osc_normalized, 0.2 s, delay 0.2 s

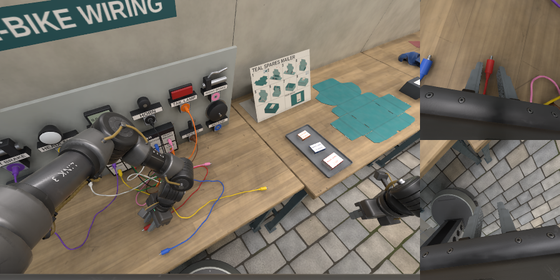R 321 -489 953, 10 1 -100, 10 -99 0, 28. L 326 231 826, -32 50 -81, 84 54 0, 28. Base. Head 0 52. Camera 126 0 1594, 62 0 -78, 0 -100 0

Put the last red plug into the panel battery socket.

[0.000, 0.000, 0.000, 0.000, 0.000, 0.000, 0.49, -0.006, 0.000, -0.006, 0.000, 0.000, 0.000, 0.50, 0.000, 0.000, 0.000, 0.000, 0.000]
